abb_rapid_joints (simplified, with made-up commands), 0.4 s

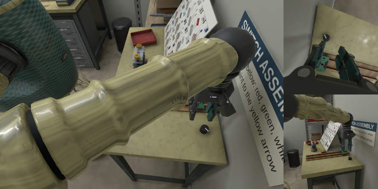R joints 124 47 55 97 -68 -80 -47, 774 -293 87, -1 0 -100, -100 4 1, 42. Torso joints 426. Camera 643 -550 521, -11 59 -80, 99 7 -8
MoveAbsJ [124.4,46.7,55.2,96.8,-67.6,-79.9,-47.0], v10, fine, tool0;
g_MoveTo 41.6;
Set_torso [426.2];

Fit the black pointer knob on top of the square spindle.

MoveAbsJ [121.6,46.8,54.2,93.7,-69.4,-77.7,-50.0], v150, fine, tool0;
Set_torso [427.3];
